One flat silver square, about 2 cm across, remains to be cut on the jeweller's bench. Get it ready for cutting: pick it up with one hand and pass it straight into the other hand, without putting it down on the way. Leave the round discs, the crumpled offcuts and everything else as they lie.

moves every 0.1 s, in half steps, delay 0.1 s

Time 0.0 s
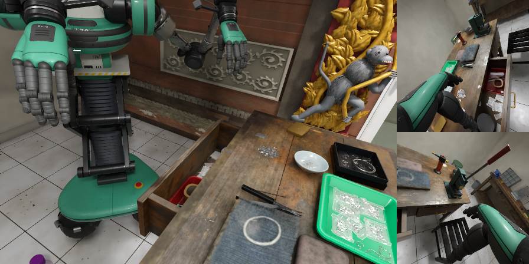C531 R441546342501600499530499405096t515488623i521606624m504606625r487607622l472604602e348507378 L525547434500600500471500596096t515512623i521394624m504394625r487393622l472396602e500560512

hold
Lm500502500
Li498500500m500519499r500511501l500502501
Li496500500m500544485r500542494l502524507
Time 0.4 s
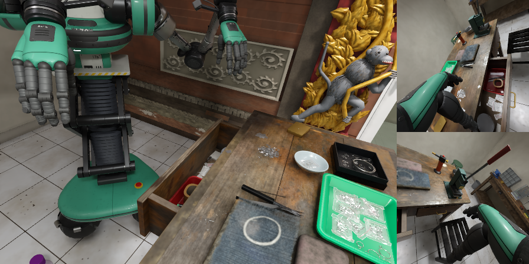C531 R441546342500600499530499405096t515488623i521606624m504606625r487607622l472604602e348507378 L525547434500600500471500596096t515512623i521394624m504400625r487396622l472396603e500560512

Li495500500m502555462r502563467l506554496
Lm502540457r503550448l507561468
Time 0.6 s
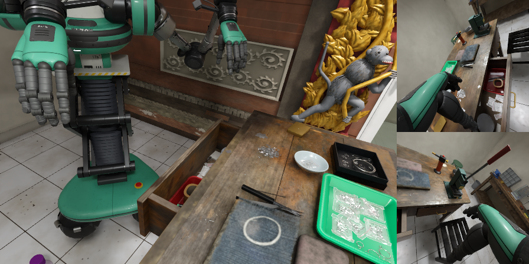C531 R441546342500600499530499405096t515488623i521606624m504606625r487607622l472604602e348507378 L525547434500600500471500596080t515512623i517394624m504440609r488438613l474424609e500560512

Li498500500m502517469l505538455
Ll501511465
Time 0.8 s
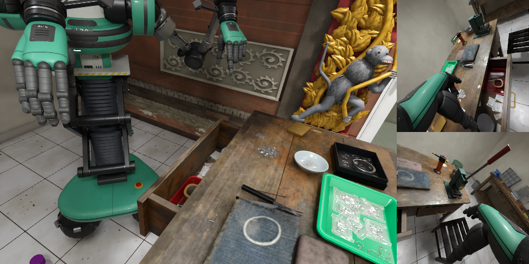C531 R441546342500600499530499405096t515488623i521606624m504606625r487607622l472604602e348507378 L525547434500600500471500596072t515512623i516396624m506456582r490460575l479462577e500560512

Lm500501494l500500486
Li500501500m500500496r500499495l500499494
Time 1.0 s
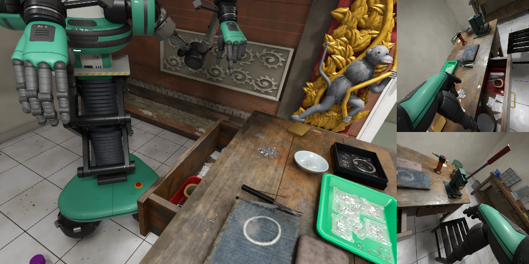C531 R441546342500600499530499405096t515488623i521606624m504606625r487607622l472604602e348507378 L525547434500600500471500596072t515512623i515395624m506456577r490460571l478462563e500560512

L503508490501500496500t500494501i500506501
L510522474503500490500t500489501i500511501
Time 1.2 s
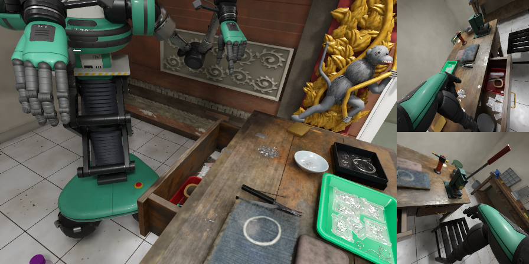C531 R441546342500600499530499405096t515488623i521606624m504606625r487607622l472604602e348507378 L525548433501600501471500596069t515511623i516397624m506456575r490460567l478462560e500560512

L517538457505498485500t500488501i500514498r500500499
L522554442506498479500t500489499i500514492
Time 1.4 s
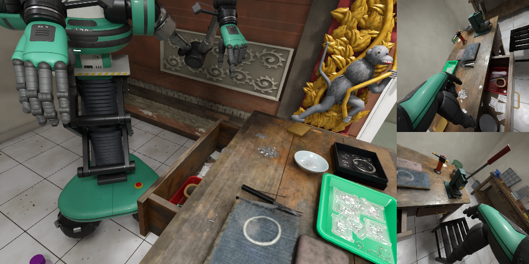C531 R441546342500600499530499405096t515488623i521606624m504606625r487607622l472604602e348507378 L527552429507600502470500596056t515502624i516407625m506456575r490459566l479461560e501559512

L523564436507498475500t500489493i500514484
L523570438508498473500t500488485i501511485
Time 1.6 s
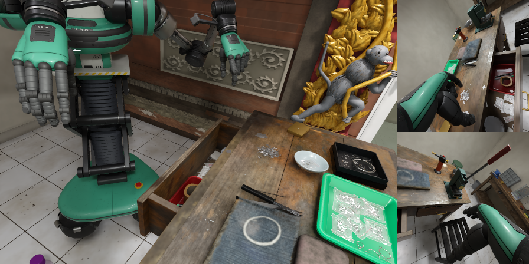C531 R441547342500600499530499405096t515488623i521606624m504606625r487607622l472604602e348507378 L530559422515599506470499595043t515495623i516418616m506456575r490460566l479461560e502557512

L520574441507498471500t500490484i501510491
L519578445507498471500t501491489i501510498
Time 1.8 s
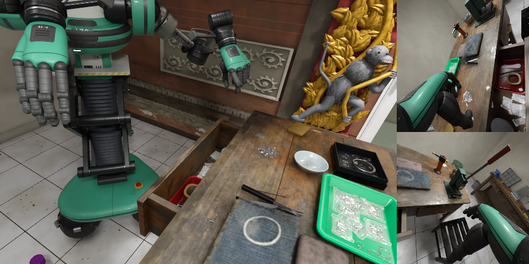C531 R441547342500600499530499405096t515488623i521606624m504606625r487607622l472604602e348507378 L533567416525596509468499595032t516487611i516424608m506456575r490460566l479461560e505555511

L516582448506498473500t501488495i501510500e521480485
L512586452506498473500t501490498i500505500
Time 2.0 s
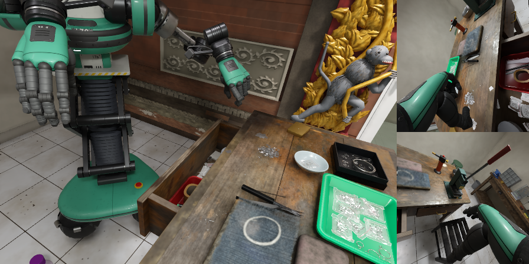C531 R441546342500600499530499405096t515488623i521606624m504606625r487607622l472604602e348507378 L535575410535593512467500595023t516481607i517431608m506456575r490460566l479461560e507553509

L510584459506498473500t500495500i500501500
L508578467506498475500t500497498i501506497m500500498r500500498l500499498
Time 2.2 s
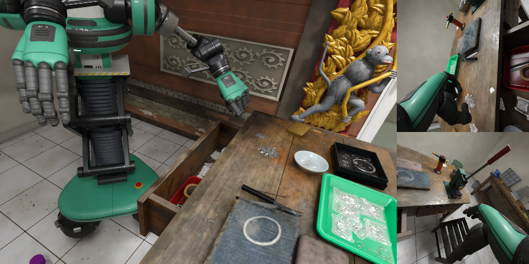C531 R441547342500600499530499405096t515488623i521606624m504606625r487607622l472604602e348507378 L537584406544588516466500594016t517475606i517432608m506456575r490460566l479461560e509552506

L504564474504498480500t500504500i500502500m500500499r500501500l500499500
L501548482504500487500t501498500m500500501
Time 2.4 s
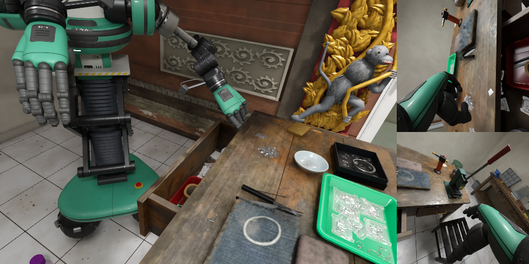C531 R441547342500600499530499405096t515488623i521606624m504606625r487607622l472604602e348507378 L538591403551584518465501594015t517475606i518436606m506457573r490460565l478461559e509554503

L500528492502500492500t500498500i500502500m500500501r500500501
L501512498t501488496i502511495m500500498r500499498l501500498
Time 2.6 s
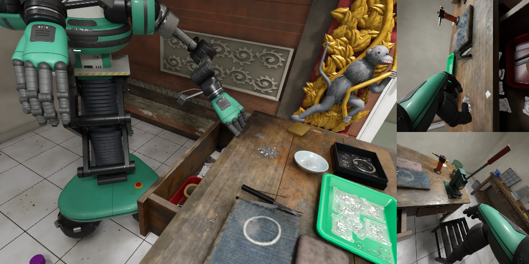C531 R441547342500600499530499405096t515488623i521606624m504606625r487607622l472604602e348507378 L538595402553583519465501594014t517474606i517435608m506457574r490460566l478460560e508555501

Lt500499500i500499500m500499500r500499500l501501500
Lt500500501m500500501
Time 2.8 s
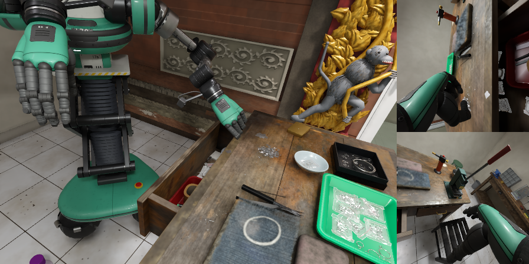C531 R441547342500600499530499405096t515488623i521606624m504606625r487607622l472604602e348507378 L538595402553582519465501594006t517469604i519441605m506456573r490460565l479461559e508556501

Lr500500501
Lt500501501
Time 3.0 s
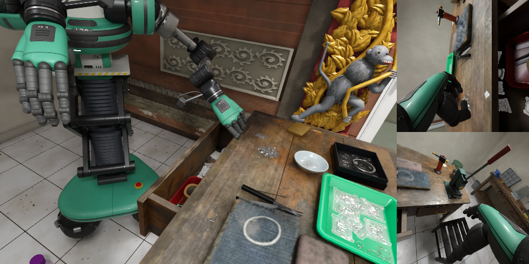C531 R441547342500600499530499405096t515488623i521606624m504606625r487607622l472604602e348507378 L538595402553582519465501594011t517471606i518434607m506457574r490460566l479461560e508556501

hold
hold
L502518501
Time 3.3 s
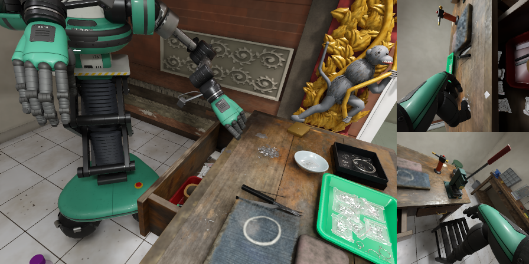C531 R441547342500600499530499405096t515488623i521606624m504606625r487607622l472604602e348507378 L538595402553583519465501594012t517472606i518434608m506457574r490460566l479461560e508556501

L504540499500498500500
L506556500500496500500
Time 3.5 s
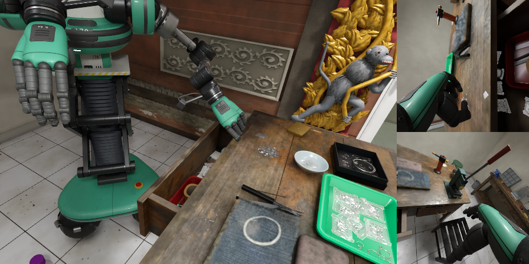C531 R441547342500600499530499405096t515488623i521606624m504606625r487607622l472604602e348507378 L539600402553583519465501594012t517472606i518434608m506457574r490460566l479461560e507557501

L506560500
L504550501498498499500
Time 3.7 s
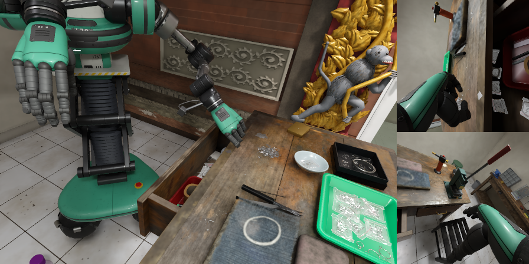C531 R441547342500600499530499405096t515488623i521606624m504606625r487607622l472604602e348507378 L540606402553583520463501593012t517472606i518434608m506457574r490460566l479461560e505560500

L501534502498498499500
L499518502
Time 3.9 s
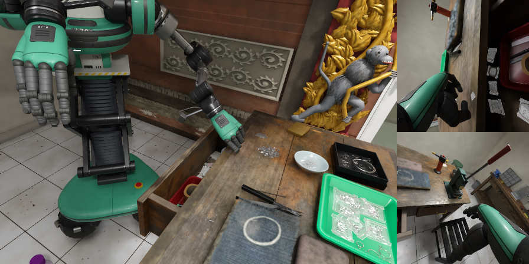C531 R441547342500600499530499405096t515488623i521606624m504606625r487607622l472604602e348507378 L540610402553583519463502593012t517472606i518434608m506457574r490460566l479461560e504561500

hold
L500500500
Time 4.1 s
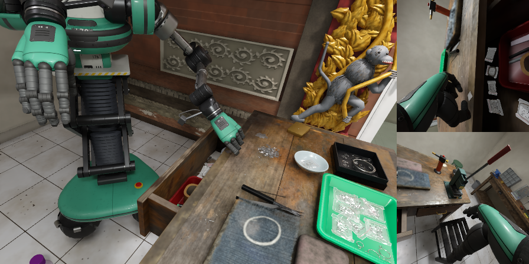C531 R441547342500600499530499405096t515488623i521606624m504606625r487607622l472604602e348507378 L540611402553583520463502593012t517472606i518434608m506457574r490460566l479461560e503562500

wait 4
L500502500
L500506500502498501500
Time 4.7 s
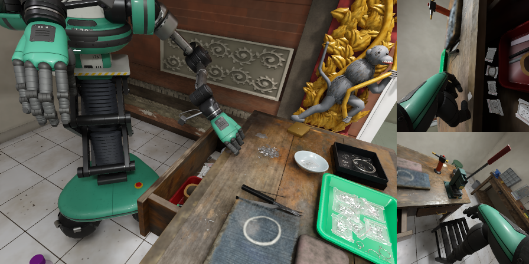C531 R441547342500600499530499405096t515488623i521606624m504606625r487607622l472604602e348507378 L540611402553583520463502593012t517472606i518434608m506457574r490460566l479461560e503562500

L498510501
L498510501
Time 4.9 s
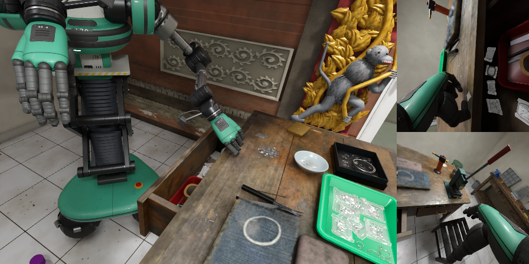C531 R441547342500600499530499405096t515488623i521606624m504606625r487607622l472604602e348507378 L540612402552583521462501592012t517472606i518434608m506457574r490460566l479461560e503562500

L500510500
L502508501
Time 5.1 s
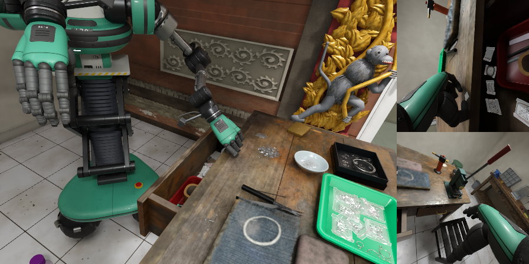C531 R441547342500600499530499405096t515488623i521606624m504606625r487607622l472604602e348507378 L540613402553583521462501592012t517472606i518434607m506457574r490460566l479461560e503563500

L500498500
hold
